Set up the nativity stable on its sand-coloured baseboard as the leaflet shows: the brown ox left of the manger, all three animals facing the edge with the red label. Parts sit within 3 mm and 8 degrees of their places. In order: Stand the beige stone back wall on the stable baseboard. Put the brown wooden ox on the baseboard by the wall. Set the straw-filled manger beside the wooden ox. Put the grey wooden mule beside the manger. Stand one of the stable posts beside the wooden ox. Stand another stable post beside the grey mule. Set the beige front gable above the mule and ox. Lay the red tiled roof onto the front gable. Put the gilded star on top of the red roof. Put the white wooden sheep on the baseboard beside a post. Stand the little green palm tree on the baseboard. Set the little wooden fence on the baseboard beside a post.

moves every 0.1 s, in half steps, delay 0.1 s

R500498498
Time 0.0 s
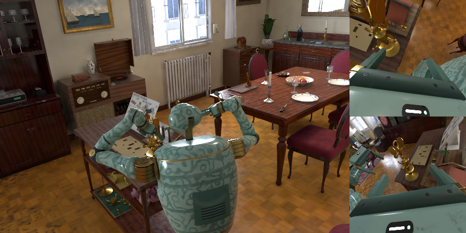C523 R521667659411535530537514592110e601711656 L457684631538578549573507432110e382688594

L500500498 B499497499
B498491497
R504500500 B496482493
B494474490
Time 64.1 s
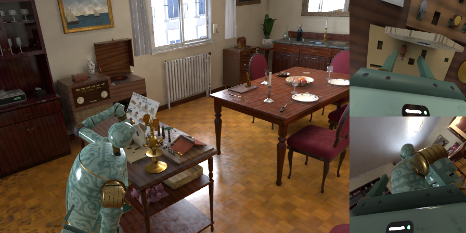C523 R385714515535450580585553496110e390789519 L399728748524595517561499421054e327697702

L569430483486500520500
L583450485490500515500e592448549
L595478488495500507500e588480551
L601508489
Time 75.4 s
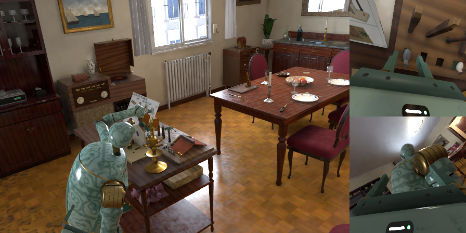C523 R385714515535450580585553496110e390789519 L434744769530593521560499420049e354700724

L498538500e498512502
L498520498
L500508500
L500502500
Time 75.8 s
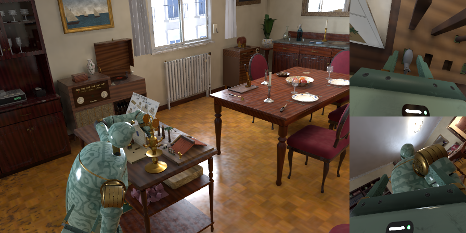C523 R385714515535451580585553496110e390789519 L434752769531593521560499420049e353702724

hold
L500498498500500500460
L500498498500500500460
L498498500500500500472
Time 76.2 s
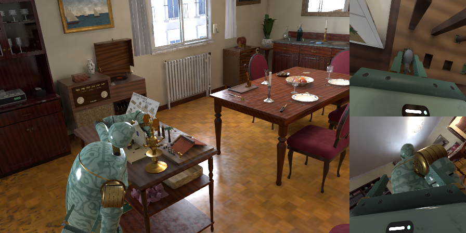C523 R385714515535451580585553496110e390789519 L434752769531593521560499420022e353702724

hold
L500496500
L500476500
L500452498
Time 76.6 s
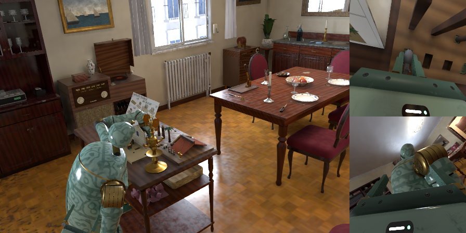C523 R385714515535451580585553496110e390789519 L434751769531593521560499420021e353702724

L499432494498500502500
L501420486
L503414470495500507500e517484504
L503412451491500513500e527480507
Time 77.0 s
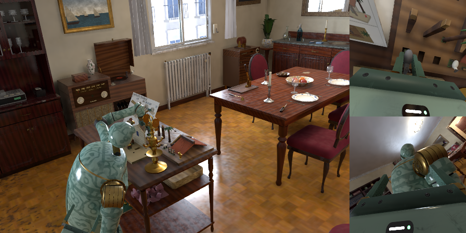C523 R385714515535450580585553496110e390789519 L434736766529593520560499420021e354699724

L502416439488498515500
L499420432486498518500
L490428427486500518500
L482438424487500513500
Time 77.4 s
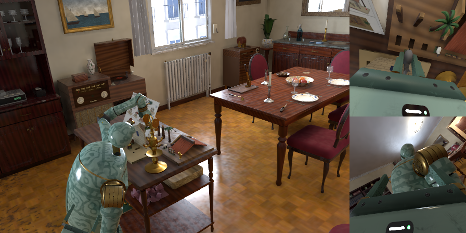C523 R385714515535450580585553496110e391789519 L434718753518598512561499420021e360692724

L465454421491500509500
L449472421495500507500
L440496428498500500500
L437518440502500496500e429536475
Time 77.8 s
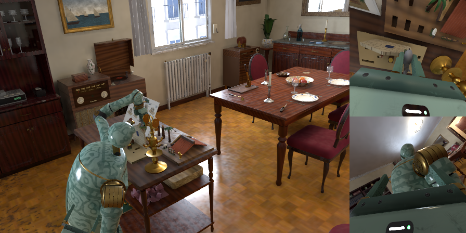C523 R385714515535450580585553496110e390789519 L425709736512599508561499420021e356684719

L442546464507500489500
L450572483512500485500
L464588502512500485500
L477594514512500485500
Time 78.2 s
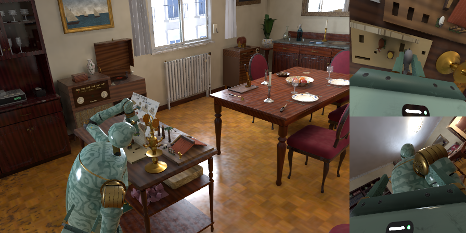C523 R385714515535451580585553496110e390789519 L414721729522596515561499421021e339696713

L490594519511500487500e457566470
L496586519507500489500e471554477
L499568512e484536486
L501548506
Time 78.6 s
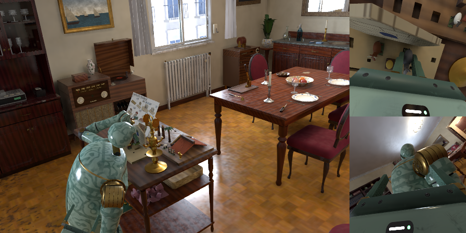C523 R385714515535451580585553496110e390789519 L412743734530593521561499421021e328712706

L500528502
L498512502
L498504500
hold
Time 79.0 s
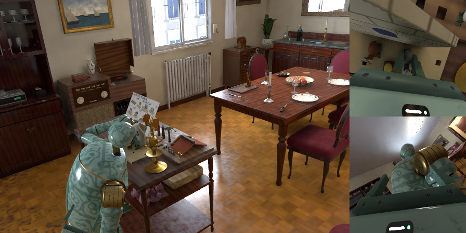C523 R385714515535451580585553496110e390789519 L412747734530593522561499421021e327713705

L500500500
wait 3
L500504498502500500500
L500508498
L500506500
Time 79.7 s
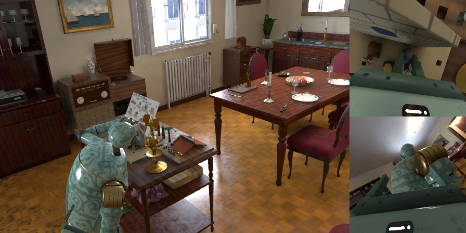C523 R385714515535451580585553496110e390789519 L412748734530593522561500421021e327713705

L500504500
L500504500
hold
L500502500
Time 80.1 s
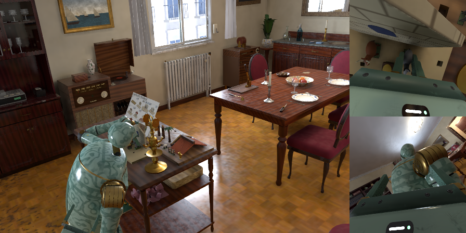C523 R385714515535451580585553496110e390789519 L412749734530593522561500421021e327713705

L500504500
L500506500
L498508500
L498510500
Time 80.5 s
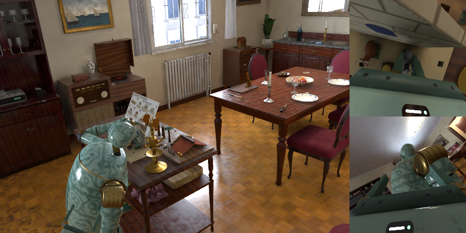C523 R385714515535451580585553496110e390789519 L412750734530593522561500421021e327714705

L500510500
L500510498
L500506498
hold
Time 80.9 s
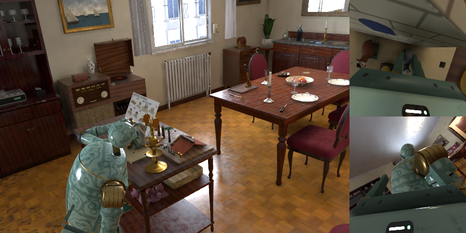C523 R385714515535450580585553496110e390789519 L412752734530593523561500421021e327714705

hold
L498502500500500502515
hold
L500502500
hold
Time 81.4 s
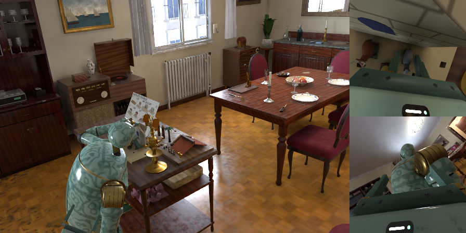C523 R385714515535451580585553496110e390789519 L412753734529593523561500421036e327714705

L498486498
L491458493e496494496
L487436489498500500500e498488498
L491430491
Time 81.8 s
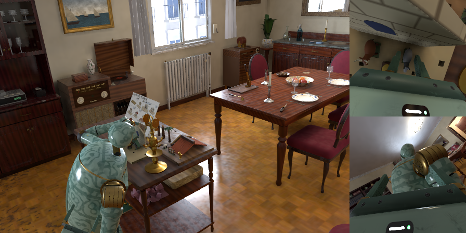C523 R385714515535450580585553496110e390789519 L411747733529593523561500421036e326712704

L497428494496500504506
L506420495493500509500
L516412500491500513500
L525412507490500517500e565432545
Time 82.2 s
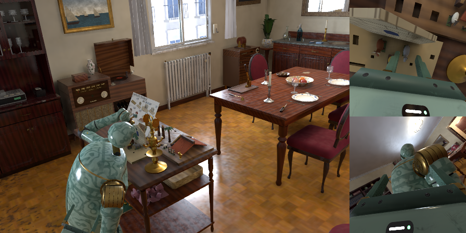C523 R385714515535450580585553496110e390789519 L411732732526594520561500421042e330705707

L534420518486500518500
L544438536486500518500
L550458555489502513500
L556480574495502507500
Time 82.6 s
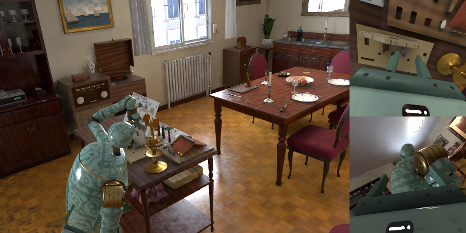C523 R385714515535450580585553496110e390789519 L419714737513599510561500420042e350687718

L558494586500500498500
L558506592507500491500
L558512594512500485500
L559516596514500480500
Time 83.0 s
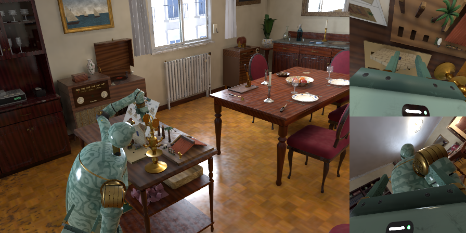C523 R385714515535450580585553496110e390789519 L430713753514599509560499420042e361686722

L556522595516500480500e545548529
L554534589516500480500
L544544572512500485500
L525546542
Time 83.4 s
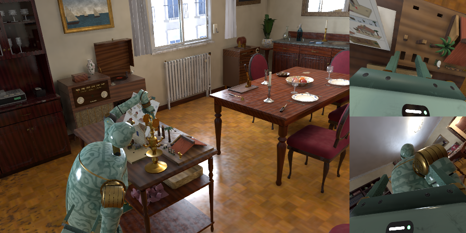C523 R385714515535451580585553496110e390789519 L442718773527595518560498420042e371695728

L510536517
L503520506504500498500
L500510500
hold
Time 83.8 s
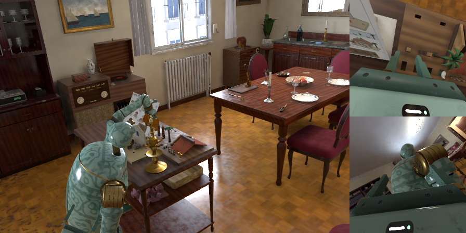C523 R385714515535451580585553496110e390789519 L446726779530593521560499420042e373701730

hold
hold
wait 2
L513540509500498500500
L524576518
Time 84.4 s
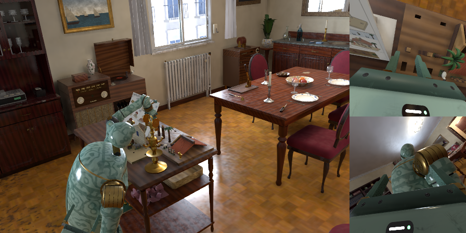C523 R385714515535450580585553496110e390789519 L446727779531593522560499420042e373703730

L522568518500498498500
L513538511
L504514504
L502508502
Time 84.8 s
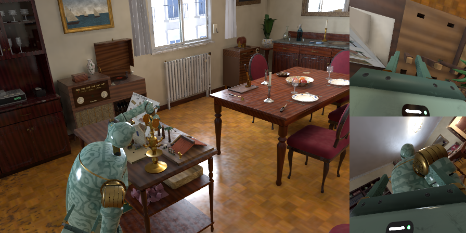C523 R385714515535451580585553496110e390789519 L450739782531593522561498421042e375707731

hold
hold
L500498498500500500460
L500498498500500500460
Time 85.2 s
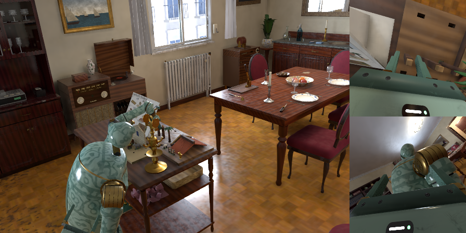C523 R385714515535451580585553496110e390789519 L450740782531593522561498421042e375707731

L500498500500500500476
hold
L500496500
L500476500
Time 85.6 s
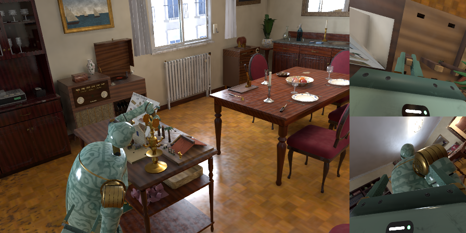C523 R385714515535451580585553496110e390789519 L450740782531593522561498421015e375707731

L498452500
L488436497500500502500e541548508
L475426495
L455422489
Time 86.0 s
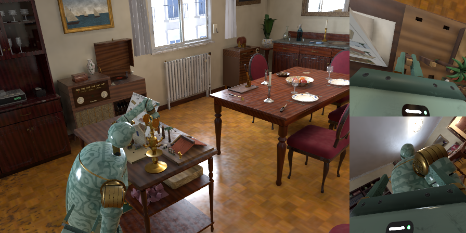C523 R385714515535451580585553496110e391789519 L449729782531593521561498421015e382714732

L428428484
L410436482e416436483
L403442480502500502500
L403450480
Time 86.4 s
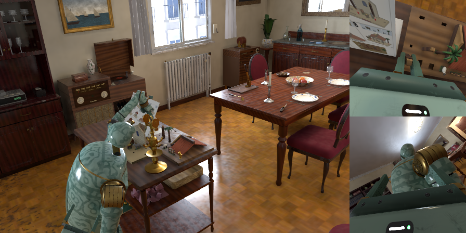C523 R385714515535450580585553496110e390789519 L435716779530593523561499421015e371706731

L401452478
L399456477500500502500
L399464473500500504500e429478459
L400478464e429490457
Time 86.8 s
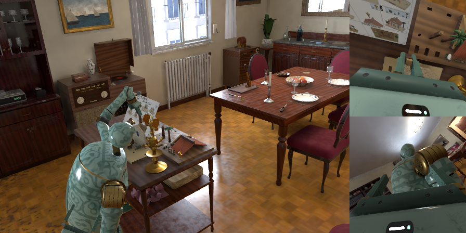C523 R385714515535451580585553496110e390789519 L412704774529592525561502421015e350696721

L405496458498500502500e427502454
L416524451496500502500e424520450
L430552445496500500500e428544451
L444572444496500498500e435564453
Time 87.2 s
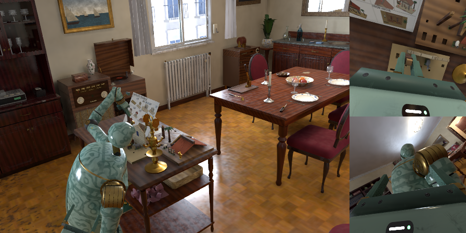C523 R385714515535451580585553496110e390789519 L393706764528593525561502421015e334702710

L456584446496500498500e445572454
L467590451496500496500e457582456
L478590460e470582461
L489574475
